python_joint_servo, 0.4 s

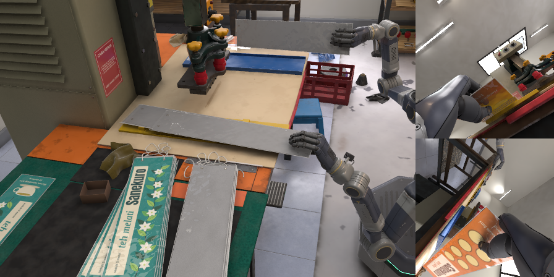R joints 68 85 -14 95 100 -76 -88, 460 -341 863, 100 -7 -4, 8 100 5, 0, tips 16 42 124, 22 55 126, 5 52 125, -12 49 121, -28 51 109. L joints 37 41 -11 116 49 -31 -18, 535 296 788, 99 -10 -1, 0 5 -100, 7, tips 15 -36 125, 21 -58 126, 4 -59 126, -13 -59 122, -28 -60 110. Torso joints 15. Base. Camera 422 1336 1580, 29 -75 -59, -95 -30 -9
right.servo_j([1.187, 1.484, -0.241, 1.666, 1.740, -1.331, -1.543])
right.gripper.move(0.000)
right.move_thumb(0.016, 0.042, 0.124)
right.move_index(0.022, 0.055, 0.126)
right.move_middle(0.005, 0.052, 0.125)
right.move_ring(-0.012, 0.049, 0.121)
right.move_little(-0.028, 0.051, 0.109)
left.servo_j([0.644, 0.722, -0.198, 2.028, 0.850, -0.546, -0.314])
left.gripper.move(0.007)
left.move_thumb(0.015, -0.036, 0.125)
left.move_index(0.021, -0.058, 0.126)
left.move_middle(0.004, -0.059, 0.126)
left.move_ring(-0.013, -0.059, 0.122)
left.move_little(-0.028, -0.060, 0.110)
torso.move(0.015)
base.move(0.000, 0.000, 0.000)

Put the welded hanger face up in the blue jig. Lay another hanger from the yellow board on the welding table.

right.servo_j([1.240, 1.657, -0.299, 1.519, 1.809, -1.556, -1.946])
right.move_thumb(0.015, 0.059, 0.117)
right.move_index(0.020, 0.043, 0.120)
right.move_middle(0.005, 0.049, 0.123)
right.move_ring(-0.012, 0.047, 0.121)
left.servo_j([0.646, 0.722, -0.235, 2.002, 0.886, -0.484, -0.381])
left.gripper.move(0.000)
left.move_thumb(0.015, -0.043, 0.123)
left.move_index(0.021, -0.051, 0.125)
left.move_middle(0.004, -0.055, 0.125)
left.move_ring(-0.012, -0.049, 0.122)
left.move_little(-0.028, -0.052, 0.109)
